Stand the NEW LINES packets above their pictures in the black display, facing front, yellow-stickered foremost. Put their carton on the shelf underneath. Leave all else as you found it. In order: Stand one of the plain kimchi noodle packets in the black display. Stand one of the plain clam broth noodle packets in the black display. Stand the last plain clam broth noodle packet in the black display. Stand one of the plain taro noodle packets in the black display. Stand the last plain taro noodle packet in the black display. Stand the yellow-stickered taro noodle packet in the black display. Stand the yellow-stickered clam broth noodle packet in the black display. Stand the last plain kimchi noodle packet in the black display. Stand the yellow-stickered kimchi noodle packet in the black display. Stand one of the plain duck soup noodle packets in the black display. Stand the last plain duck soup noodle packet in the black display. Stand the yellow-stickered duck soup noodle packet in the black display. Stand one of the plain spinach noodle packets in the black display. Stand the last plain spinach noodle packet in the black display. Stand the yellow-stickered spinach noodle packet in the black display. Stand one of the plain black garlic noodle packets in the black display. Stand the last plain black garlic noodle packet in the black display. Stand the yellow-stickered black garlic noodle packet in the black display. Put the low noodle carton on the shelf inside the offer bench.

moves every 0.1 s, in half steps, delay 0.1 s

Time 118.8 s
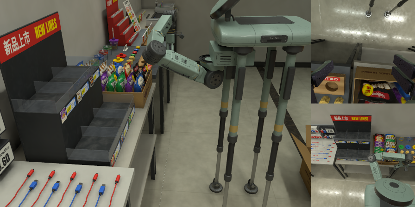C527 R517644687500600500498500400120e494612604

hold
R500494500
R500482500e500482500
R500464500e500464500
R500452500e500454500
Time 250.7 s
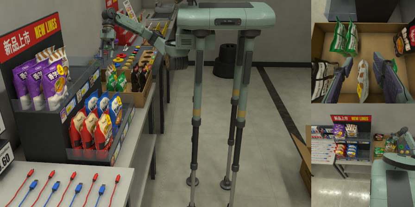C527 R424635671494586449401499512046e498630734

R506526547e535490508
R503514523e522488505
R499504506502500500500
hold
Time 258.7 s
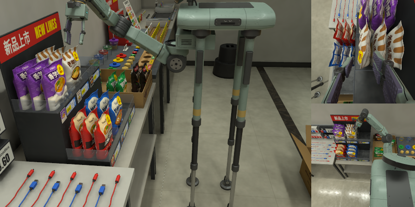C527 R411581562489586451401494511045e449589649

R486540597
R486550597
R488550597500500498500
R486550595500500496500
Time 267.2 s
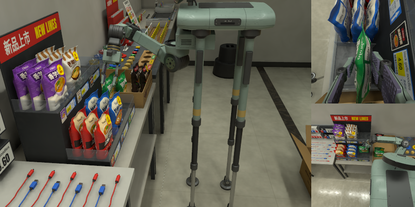C527 R438642583484586451401487511039e457608700

R465526506
R477512503
R492506501500500500510
R500502500502500500507
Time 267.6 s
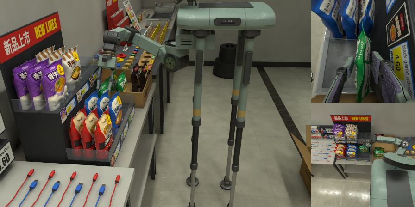C527 R432647584484586451401488510039e456613701

hold
hold
R502496502
R505478513
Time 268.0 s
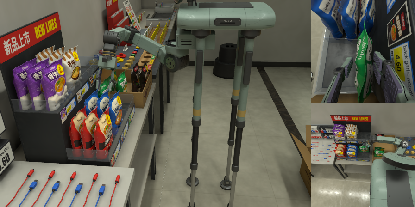C527 R432647584484586452401488510046e456613701

R507456525
R512434538
R514424550
R518428565502502498500
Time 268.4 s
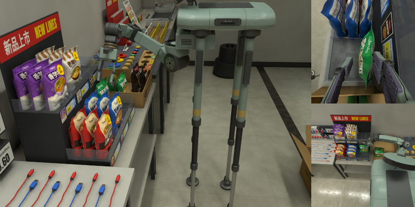C527 R434637590484586452401488510046e459610704

R521440579504502497500
R519472591507500493500
R518504599509500491500
R518528603511502489500
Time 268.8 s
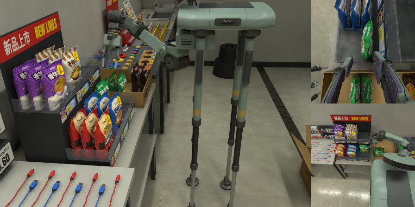C527 R439627608486588455401490511046e469610713

R520538601513502490500
R521544595513502490500
R520546587511502489500
R518544569509502491500
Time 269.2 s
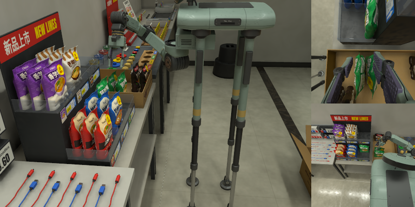C527 R443635629492592462401496512046e480618724

R515536544509500493500
R510522521
hold
R500502502
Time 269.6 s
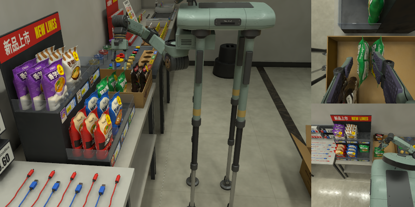C527 R446641637496594466401500512046e487624729

hold
hold
hold
R500522498
R500546498
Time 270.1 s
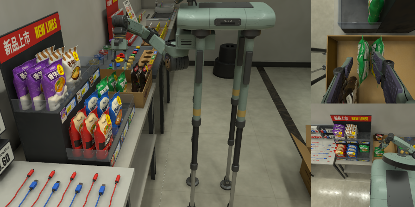C527 R446642637496594466401500512046e487624729

R500560500
R502562500
R500554500
R500544500
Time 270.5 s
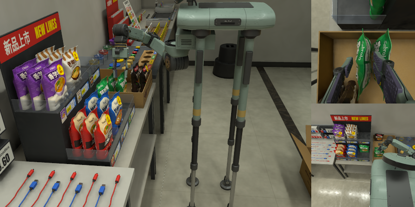C527 R446654637496594466401500512046e488631731

R500530500
R500514500
R500504500
hold
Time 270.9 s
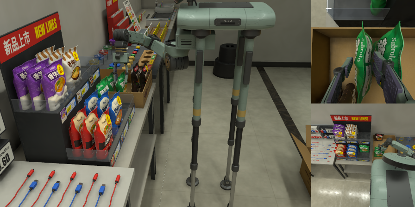C527 R446660637496594466401500512046e489635731

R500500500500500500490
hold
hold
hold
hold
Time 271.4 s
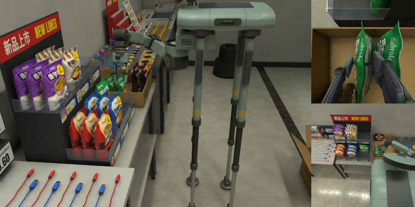C527 R446660637496594466401500512042e490635731

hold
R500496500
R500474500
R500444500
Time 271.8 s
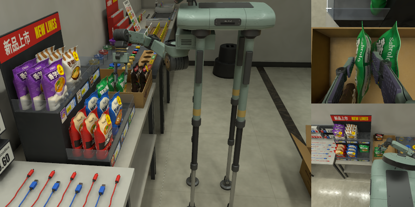C527 R446660637496594466401500512039e489634731

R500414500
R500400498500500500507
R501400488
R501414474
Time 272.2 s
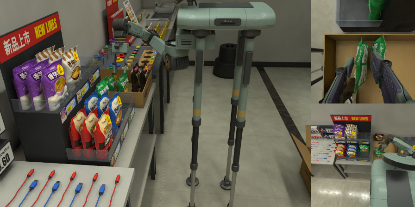C527 R446643637495594466401499512040e487624729

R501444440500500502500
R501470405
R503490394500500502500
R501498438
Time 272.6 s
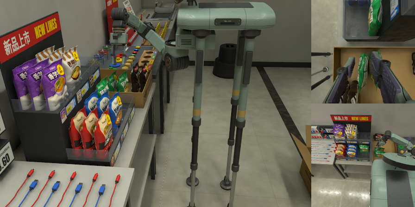C527 R446630624495594467401499512037e479611721

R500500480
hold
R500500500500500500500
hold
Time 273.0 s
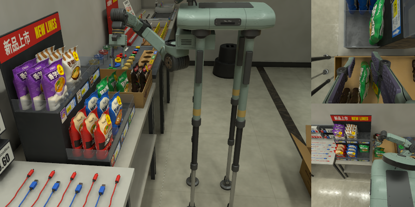C527 R446629616494594467401498513037e474607716

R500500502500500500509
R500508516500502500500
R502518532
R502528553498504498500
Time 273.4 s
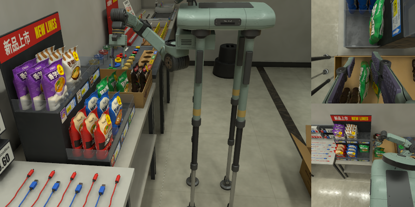C527 R446630618494594467401498513044e476609719

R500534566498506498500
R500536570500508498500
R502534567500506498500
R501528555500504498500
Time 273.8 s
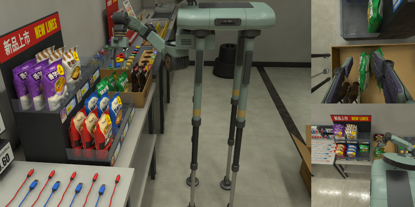C527 R447637631493594466401499517046e484617726

R501520538500504500500
R501512522
hold
hold
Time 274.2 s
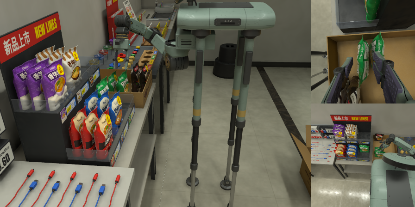C527 R447641640493594466402500520046e491624731

R500522500
R500546500
R500558500
R502560498
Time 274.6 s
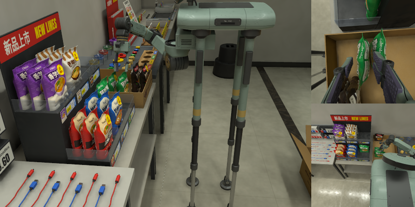C527 R447646640493594466402500520046e492627732

R502554498
R502544500
R500528500
R500516500
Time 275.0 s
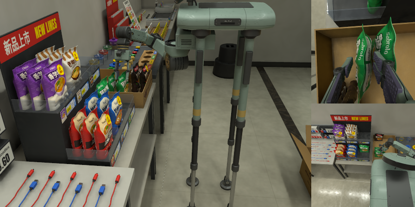C527 R448658640493594466402500520046e494634733

R500506500502498498500
hold
R500500500500500500500
R500500500500502500491
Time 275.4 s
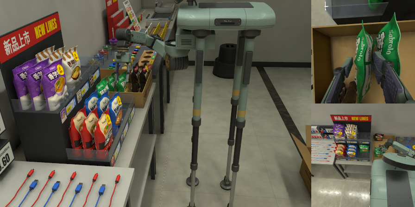C527 R448660640494594467402500519046e493635733

R500500500500500500500
hold
hold
hold
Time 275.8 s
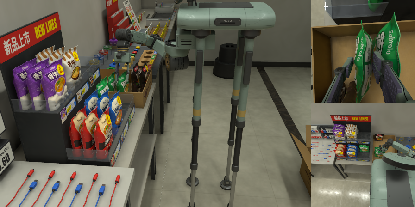C527 R448660640494594467402500519042e493635733

hold
R500496500
R502476500500500500496
R500452500
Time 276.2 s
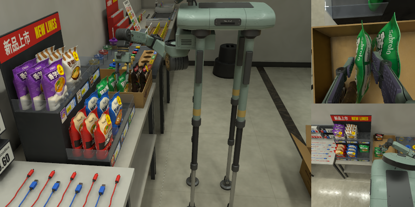C527 R448660640494594467402500519040e493634733

R498428498
R498412496
R499402490
R501404478
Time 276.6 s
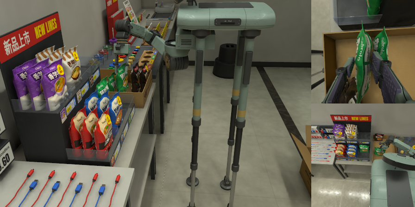C527 R447642639494594467402500519039e490622730

R499422456500498502500
R500442434
R500470415500498502500
R500490401500496502500
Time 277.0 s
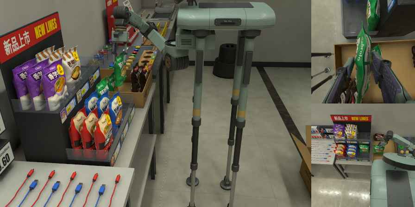C527 R447628630493594467402499518039e484611724

R498504399500496504500
R498508399498496504500e437474436
R500510401498496504500e424496428
R500510401e415512417
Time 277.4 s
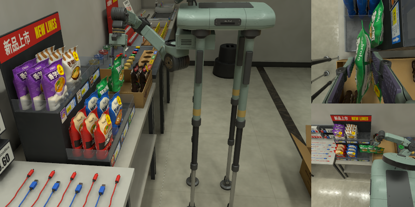C527 R447627609493594467401497515039e471602711

R499510405500498502500e424512414
R500510413500496504500e435514418
R500508432e455510436
R500506454
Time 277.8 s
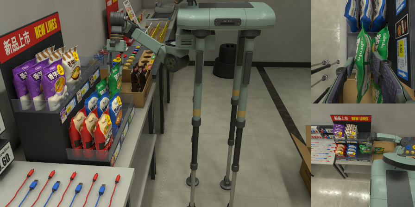C527 R447629588492594468401496513039e454603693

R499504476
hold
hold
hold
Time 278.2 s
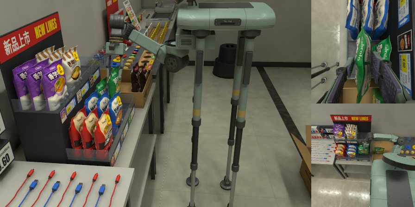C527 R447630582491594467401495512039e451603687

R496520502500498500500
R494542501
R490554503500498500500
R490556503
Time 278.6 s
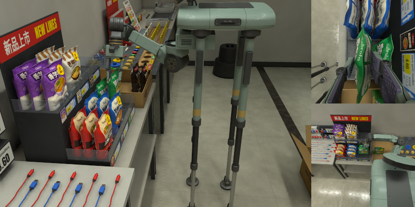C527 R446635582491594467401495512039e451606688

R488550503500498500500
R488538503
R492522501
R498510500500500500510
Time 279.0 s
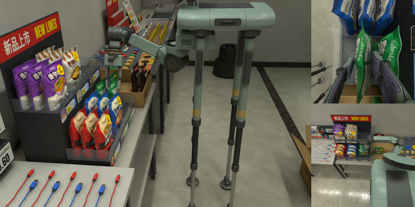C527 R443646582492594467401495510039e449611690

R500502500500500500507
hold
hold
R502496502
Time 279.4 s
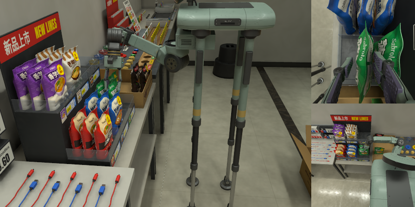C527 R443647582492594467401495510049e449612690

R504480515
R507458529
R507436545
R507428559
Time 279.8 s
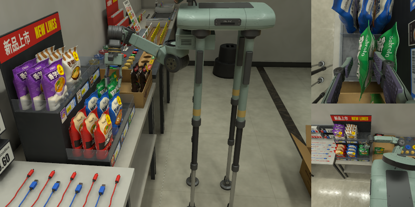C527 R444642585492594467401495510046e451611693

R503442579
R499466593500502498500
R490494602500502496500
R483518605500500496500e542560570
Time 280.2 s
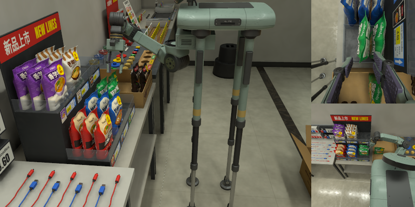C527 R445630602492594466401495511046e459610704

R476530602500500496500e541570563
R470534601500502496500e548558556
R465534592502502496500e560528554
R464532582502500496500e557516545
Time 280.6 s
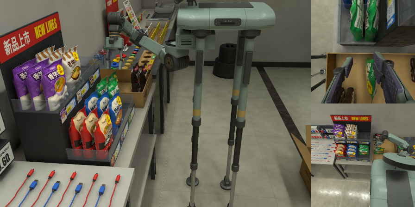C527 R440635624494594466401498512046e469624718

R468526563
R475518543500502498500
R485510522
R495504507
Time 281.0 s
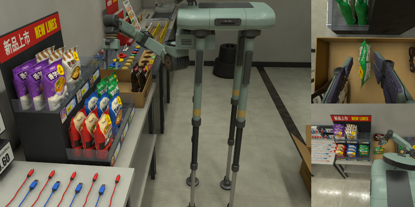C527 R434641638496594466401500512046e478628725

hold
hold
R500522500
R500546498
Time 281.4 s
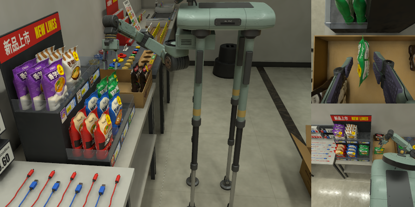C527 R433641639496594466401500512046e478629725

R500558498
R500560500
R502556500
R502546500
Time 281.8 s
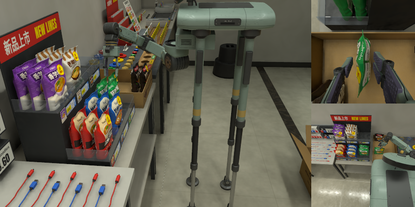C527 R433653639496594466401500512046e480636727

R500528500
R500514500
hold
R500502500
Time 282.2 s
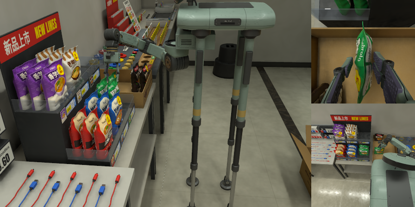C527 R433660639496594466401500512046e481640728

R500500500500500500490
hold
hold
hold
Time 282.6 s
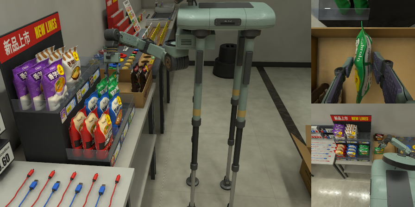C527 R433660639496594466401500512043e481640728

hold
hold
R500498500
R500478500
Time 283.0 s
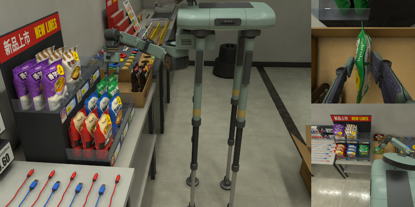C527 R433660639496594466401500512039e481640728

R502452498
R508426499
R516410498
R533408496
